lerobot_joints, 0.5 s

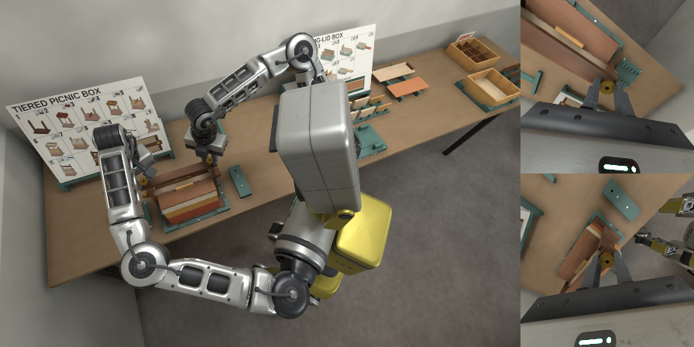R joints 136 13 -123 96 -45 72 139, 410 -37 274, 1 1 -100, -98 -21 -1, 25. L joints 100 19 -82 63 -86 105 -153, 543 120 274, 0 0 -100, 32 95 0, 25. Torso joints 419. Base. Camera 115 294 958, 17 -46 -87, -90 -44 6
{"right_j1.pos": 136.4, "right_j2.pos": 13.4, "right_j3.pos": -123.4, "right_j4.pos": 95.6, "right_j5.pos": -44.7, "right_j6.pos": 71.7, "right_j7.pos": 138.6, "right_grip.pos": 23, "left_j1.pos": 100.5, "left_j2.pos": 19.3, "left_j3.pos": -81.8, "left_j4.pos": 63.0, "left_j5.pos": -86.4, "left_j6.pos": 105.0, "left_j7.pos": -153.4, "left_grip.pos": 23, "t1.pos": 419.0, "forward.pos": 0.0, "left.pos": 0.0, "turn_left.pos": 0.0}

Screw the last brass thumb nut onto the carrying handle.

{"right_j1.pos": 136.3, "right_j2.pos": 13.4, "right_j3.pos": -123.3, "right_j4.pos": 95.6, "right_j5.pos": -44.8, "right_j6.pos": 71.7, "right_j7.pos": 138.4, "right_grip.pos": 33, "left_j1.pos": 100.5, "left_j2.pos": 19.2, "left_j3.pos": -81.8, "left_j4.pos": 62.9, "left_j5.pos": -86.4, "left_j6.pos": 105.0, "left_j7.pos": -153.5, "left_grip.pos": 38, "t1.pos": 419.0, "forward.pos": -0.1, "left.pos": 0.0, "turn_left.pos": 0.0}
